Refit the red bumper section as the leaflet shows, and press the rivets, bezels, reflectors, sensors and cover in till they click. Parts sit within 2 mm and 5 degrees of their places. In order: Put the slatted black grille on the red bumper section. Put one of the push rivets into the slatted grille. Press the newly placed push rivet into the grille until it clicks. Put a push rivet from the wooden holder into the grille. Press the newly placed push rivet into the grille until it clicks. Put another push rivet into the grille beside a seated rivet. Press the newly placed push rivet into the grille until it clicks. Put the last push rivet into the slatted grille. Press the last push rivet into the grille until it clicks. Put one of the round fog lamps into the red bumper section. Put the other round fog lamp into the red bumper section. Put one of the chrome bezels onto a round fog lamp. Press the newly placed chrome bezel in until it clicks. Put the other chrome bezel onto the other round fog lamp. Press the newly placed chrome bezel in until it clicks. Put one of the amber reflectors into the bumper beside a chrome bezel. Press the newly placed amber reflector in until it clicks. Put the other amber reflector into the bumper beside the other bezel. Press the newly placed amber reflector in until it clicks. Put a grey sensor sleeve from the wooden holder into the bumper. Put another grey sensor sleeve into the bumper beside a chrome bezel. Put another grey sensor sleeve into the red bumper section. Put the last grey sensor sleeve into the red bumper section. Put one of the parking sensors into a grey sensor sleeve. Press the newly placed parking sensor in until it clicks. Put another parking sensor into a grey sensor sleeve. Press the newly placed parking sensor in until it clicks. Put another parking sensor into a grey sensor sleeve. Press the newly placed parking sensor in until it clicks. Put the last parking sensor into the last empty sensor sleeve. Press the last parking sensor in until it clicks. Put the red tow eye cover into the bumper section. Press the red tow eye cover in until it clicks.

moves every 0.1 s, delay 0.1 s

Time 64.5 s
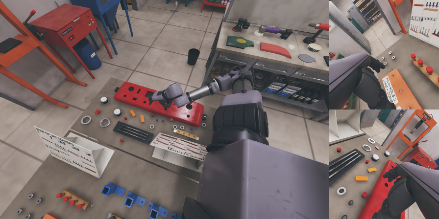C562 R488673350500600500406500535096t515488623i526605624m505606625r484606622l460602603e589598344 L360673172500600500594500465096t515512623i526395624m505394625r484394622l460398603e461639152 E430562

hold
R494491495499499499500 L500488498
R485478488498499499500 L500469495500499501500
R478467483497497498500 L502456488500498502500
R478464480497495498500 L509457480500498503500
R478464485499492498500 L519464475499499504500
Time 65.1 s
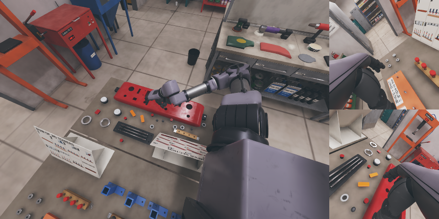C562 R482663345502600497405503532096t515488623i526605624m505606625r484606622l460602603e586598346 L361660168498600500594502467096t515512623i526395624m505394625r484394622l460398603e460637149 E430562

R476464492500490500500 L528470473499500505500
R473470505502490502500 L537477479499502504500
R474479521504493505500 L543484491499505502500
R479490521503496506500 L548491502500508500500
R490496512 L548497510501510498500
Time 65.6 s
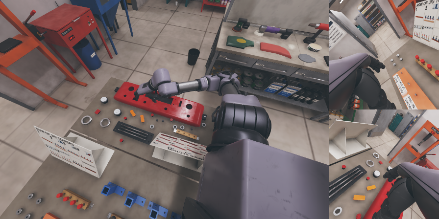C562 R469648347499600499402499518096t515488623i526605624m505606625r484606622l460602603e576609345 L378647159490600497593508463096t515512623i526395624m505394625r484394622l460398603e473630121 E430562

R498500503501500501500 L547502516502510495500
L545504519503510494500
L534504516503508495500
L517503508
hold
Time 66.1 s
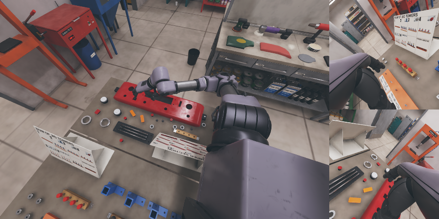C562 R468648349497600500402497518096t515488623i526605624m505606625r484606622l460602603e574610345 L399648166497600501586503449096t515512623i526395624m505394625r484394622l460398603e483612100 E430562

hold
hold
hold
hold
L499500499
hold
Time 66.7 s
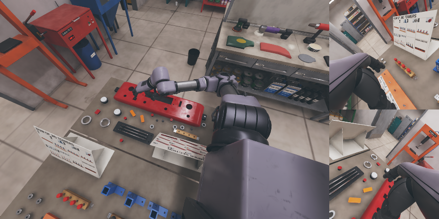C562 R467648349497600500402497518096t515488623i526605624m505606625r484606622l460602603e575611345 L399648167497600502586503449096t515512623i526395624m505394625r484394622l460398603e483611099 E430562

hold
hold
hold
B500498502
B500494504
B499489507
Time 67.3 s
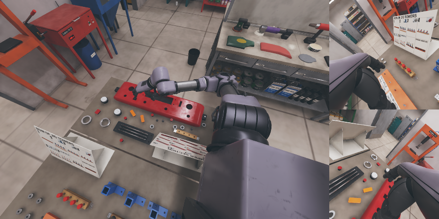C562 R467648349497600500402497518096t515488623i526605624m505606625r484606622l460602603e575610345 L399648166497600502586503449096t515512623i526395624m505394625r484394622l460398603e483611099 E430562

B499485510
B499481514
B499477517
B499473519
B498469522
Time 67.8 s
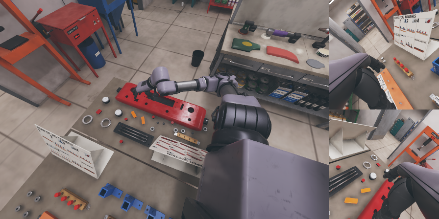C562 R469647349497600500401497516096t515488623i526605624m505606625r484606622l460602603e576610345 L404647165497600502587503451096t515512623i526395624m505394625r484394622l460398603e487610099 E430562

B498465525
B498461528
B499458530
B499455533
B498450536
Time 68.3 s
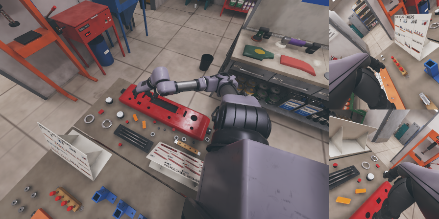C562 R465649350497600500401497516096t515488623i526605624m505606625r484606622l460602603e573612345 L400649166497600502587503451096t515512623i526395624m505394625r484394622l460398603e483611099 E430562

B498446538
B498443540
B498441542
B498439544
B499436546
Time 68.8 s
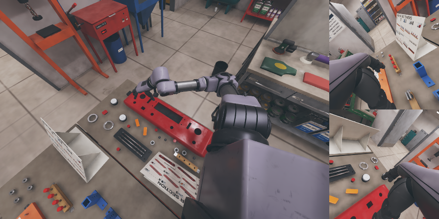C562 R470649350497600500401497515096t515488623i526605624m505606625r484606622l460602603e578611345 L407648165497600502588503452096t515512623i526395624m505394625r484394622l460398603e490611099 E430562

B499434548
B499431550
B498428551
B498425553
B498424554
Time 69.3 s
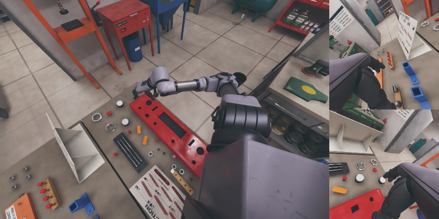C562 R468647352497600500401497516096t515488623i526605624m505606625r484606622l460602603e576610346 L404647168497600502587503451096t515512623i526395624m505394625r484394622l460398603e485610100 E430562

B499425554
R499500499 B499423555
B499420557
B499419558
B499419558
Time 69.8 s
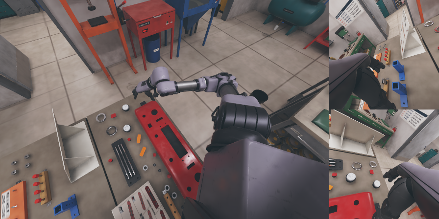C562 R469653351498600500401498515096t515488623i526605624m505606625r484606622l460602603e577615345 L407652166497600502588503452096t515512623i526395624m505394625r484394622l460398603e488615099 E430562

B499420558
B498419558
B498420558
B499420557
B499421557
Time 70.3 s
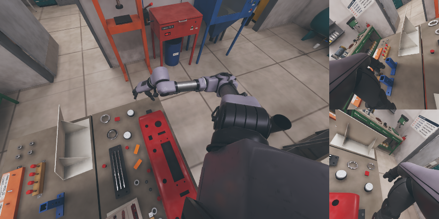C562 R469650352498600500402498518096t515488623i526605624m505606625r484606622l460602603e577612344 L401650170497600502586503449096t515512623i526395624m505394625r484394622l460398603e480612100 E430562

B499421556
B498422556
B499424554
B499426553
B499427552
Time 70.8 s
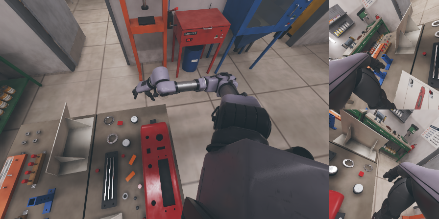C562 R467648350498600500401498515096t515488623i526605624m505606625r484606622l460602603e574610344 L403647165497600502587503451096t515512623i526395624m505394625r484394622l460398603e484610098 E430562

B498429551
B498431549
B498432549
B498435546
B498437545
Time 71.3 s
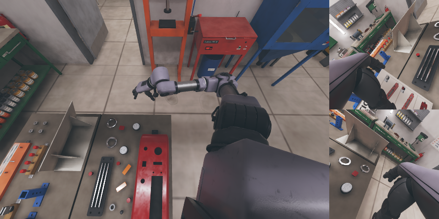C561 R467648353497600500401497515096t515488623i526605624m505606625r484606622l460602603e575611347 L404648169497600502587503451096t515512623i526395624m505394625r484394622l460398603e485610101 E430562

B499442542
B499445540
B498448537
L500500500 B498451535
B498453534
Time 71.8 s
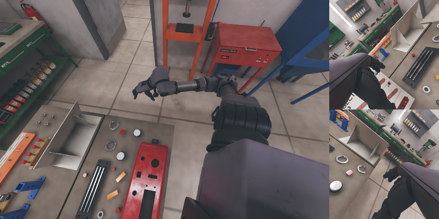C562 R468648350497600500401497517096t515488623i526605624m505606625r484606622l460602603e575611345 L401648167497600502587503450096t515512623i526395624m505394625r484394622l460398603e484610099 E430562

B498456532
B498462527
B499465525
B499469522
B499472520
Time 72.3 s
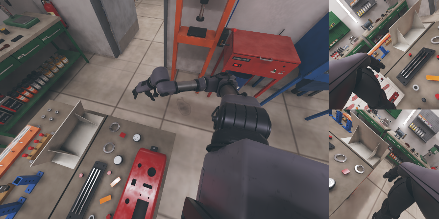C562 R471646355497600500401497516096t515488623i526605624m505606625r484606622l460602603e578609351 L405646172497600502587503451096t515512623i526395624m505394625r484394622l460398603e488609105 E430562

B498477517
B499481514
B499485510
B499489508
B499494504
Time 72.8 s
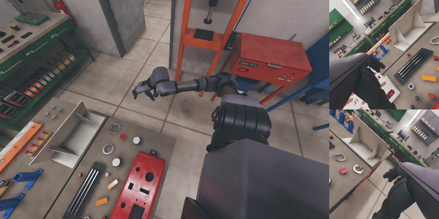C562 R469647350497600500402497517096t515488623i526605624m505606625r484606622l460602603e576609346 L401647167497600502586503450096t515512623i526395624m505394625r484394622l460398603e485610100 E430562

hold
hold
hold
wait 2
E510501
E533503
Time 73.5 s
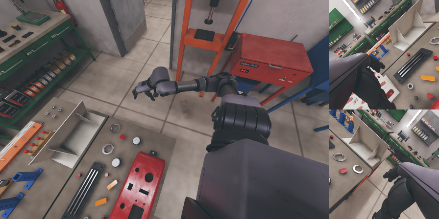C562 R469647350497600500402497518096t515488623i526605624m505606625r484606622l460602603e576609346 L401647167497600502586503449096t515512623i526395624m505394625r484394622l460398603e485610100 E430562

E565506
E599510
E628513
E647515
E655515
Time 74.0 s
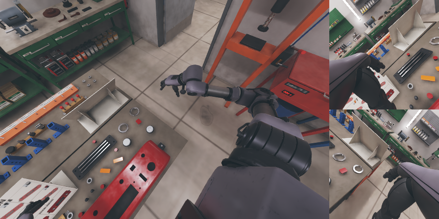C563 R508647355498600501413497550096t515488623i526605624m505606625r484606622l460602603e608610316 L383647206498600503564503424096t515512623i526395624m505394625r484394622l460398603e440610115 E454564

E651515
E634513
E607510
E570507
hold
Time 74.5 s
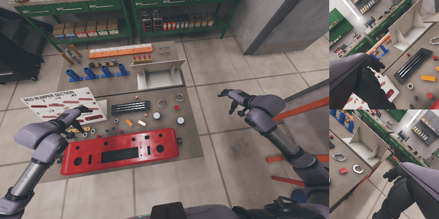C568 R588649322499600503469497595096t515488623i526605624m505606625r484606622l460602603e634612225 L394649296500600503496503400096t515512623i526395624m505394625r484394622l460398603e375612191 E495568

hold
hold
hold
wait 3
R500503500 L500503500
R500509500e500509500 L500509500e500509500
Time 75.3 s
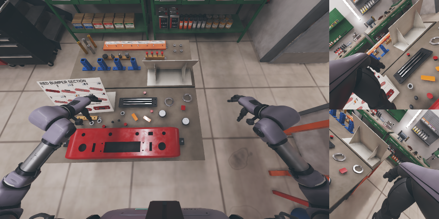C569 R598647307499600503481497598096t515488623i526605624m505606625r484606622l460602603e633609205 L403647303501600503484503401096t515512623i526395624m505394625r484394622l460398603e372609201 E500569

R500516500e501515500 L500516500e499515500
R500518500e502516501 L500518500e498516501
R500512500e501512501 L500512500e499512501
hold
hold
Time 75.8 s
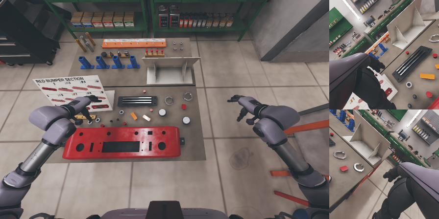C569 R599646308499600503482497598096t515488623i526605624m505606625r484606622l460602603e633608206 L404645307501600503483503401096t515512623i526395624m505394625r484394622l460398603e372608205 E500569

hold
hold
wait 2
Lr501516501l501505502
Lr504544492l506528506
Lr505561465l512556490
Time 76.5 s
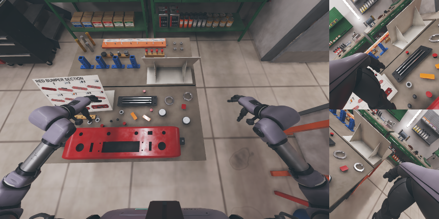C569 R596646306499600503481497598096t515488623i526605624m505606625r484606622l460602603e631608204 L401645304501600503484503401096t515512623i526395624m505394625r484398622l461400604e369608201 E500569

Lr503545448l511556461
Ll505530454
Lr500501480l501505472
Lr500499493l500500491
R500501500 L500501500l500500496
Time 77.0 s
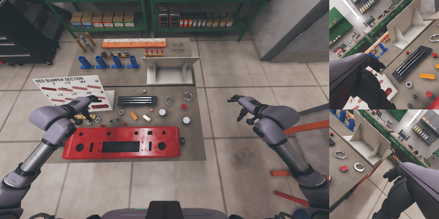C569 R596646306499600503481497598096t515488623i526605624m505606625r484606622l460602603e631608204 L401645304501600503484503401096t515512623i526395624m505394625r489460570l473463564e369608201 E500569

R500509497500497500500 L504507497500503500500
R500520493500493500500 L509516492500508500500
R501532489500489500500 L515526487500512500500
R500541486500487500500 L518533484500515500500
R500545485500485500500 L520536483500516500500
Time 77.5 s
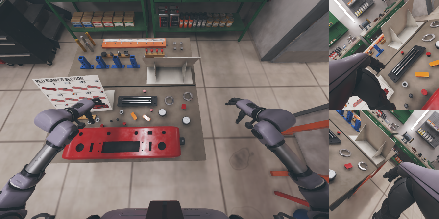C569 R596653303499600503473497596096t515488623i526605624m505606625r484606622l460602603e631609201 L405651301501600503474503403096t515512623i526395624m505394625r489460566l473463560e372612199 E500569

R500545485500485500500 L519536483500516500500
R500544485500485500500 L520537483500517500500
R500542485500486500500 L520536483500517500500
R500534489500488500500 L520535483499516500500
R500526492500491500500 L519533484499515500500
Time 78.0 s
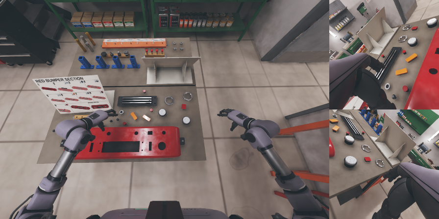C569 R596676296499600502449497586096t515488623i526605624m505606625r484606622l460602603e623618195 L415670292501600503447503415096t515512623i526395624m505394625r489460566l473463560e385627192 E500569

R500514496 L515528488500513500500
R500506498 L511521490500510500500
R500501499500500500500 L506511495500506500500
L502504498
R500499500
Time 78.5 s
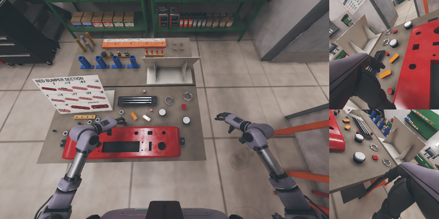C569 R596683293498600502442497581096t515488623i526605624m505606625r484606622l460602603e620622194 L422683286502600502431503427096t515512623i526395624m505394625r489460566l473463560e396635189 E500569

hold
L501500501t500499500i500501500m500501500
L504501511500496500500t500496501i500504501m500505500
L507503524500491500500t500493501i499507501m500508500
L511505538500486500500t500491501i499509501m500510500
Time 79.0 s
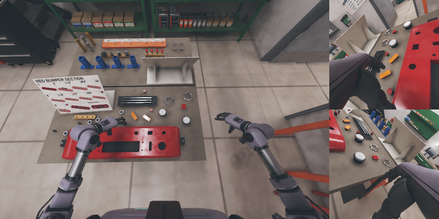C569 R596683293498600502442497581096t515488623i526605624m505606625r484606622l460602603e621621194 L422683288502600502432503426096t515511623i526397625m505396625r489460566l473463560e398637190 E500569

L514507547500484500500t500490500i499510500m500510500
L516507551500482500500t500489500i499510500m500510500
L516506552500482501500t500489500i499510500m500510500
L517506552500482501500i500502500m500504500r500500499l500500499
L517506552500482501500t500499500
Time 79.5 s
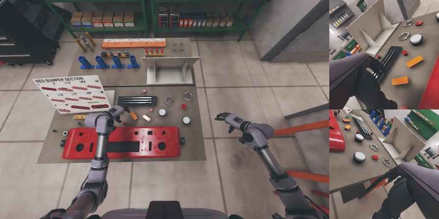C569 R596683293499600502442497581096t515488623i526605624m505606625r484606622l460602603e621621194 L429686311502600502456503410067t515494624i524413626m505412625r489460566l473463560e425650210 E500569

L516507552500482501500t500498500i500501500m500502500
L515507552501481501500t500493500i500503500m500504500
L515506552501481501500t501480498i499509500m500510499r500500498l500499498
L515506549501482501500t500501500i500500499m500501500r500500501l500500501
L513505541501486501500t500506500i500501499m500499500l500500501
